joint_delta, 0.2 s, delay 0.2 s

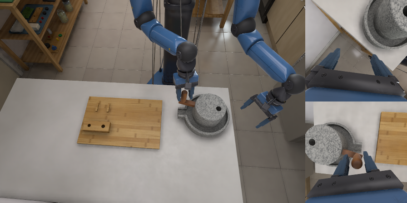R joints -36 7 102 -7 -92 -159, 466 33 150, 31 8 -95, 24 -97 0, 44. L joints 26 14 82 20 -94 96, 518 343 91, 18 -30 -94, -86 -51 0, 94. Torso joints 845. Base. Camera 880 -58 883, -46 -6 -89, -7 100 -3

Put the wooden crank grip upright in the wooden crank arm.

R499498511500489500516
